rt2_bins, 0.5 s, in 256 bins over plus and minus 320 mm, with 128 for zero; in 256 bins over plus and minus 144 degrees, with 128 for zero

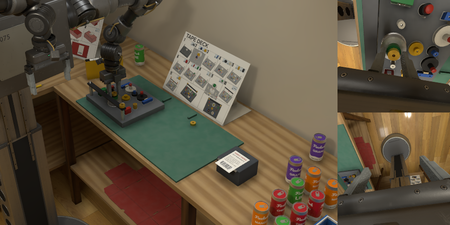R 315 -30 534, 0 0 -100, 0 -100 0, 110. L -58 487 99, 0 0 -100, 15 99 0, 34. Base. Camera 1506 -687 1335, -59 57 -57, 70 72 0

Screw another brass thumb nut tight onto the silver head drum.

0 128 128 128 128 128 128 0 128 128 128 128 128 161 177 128 128 128
